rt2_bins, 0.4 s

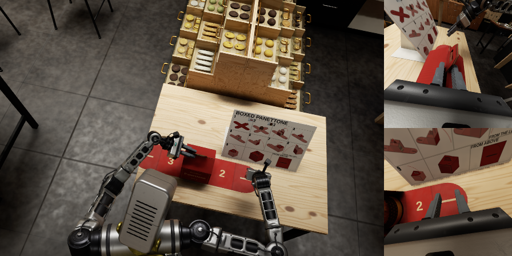R 350 -553 126, 54 -17 -83, -30 -95 0, 33. L 440 -246 176, -28 -89 -36, -95 30 -1, 19. Base. Camera -117 -75 1539, 45 -12 -88, -9 -99 8

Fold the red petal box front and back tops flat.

0 114 95 83 127 127 128 178 128 128 111 128 128 128 235 128 128 128
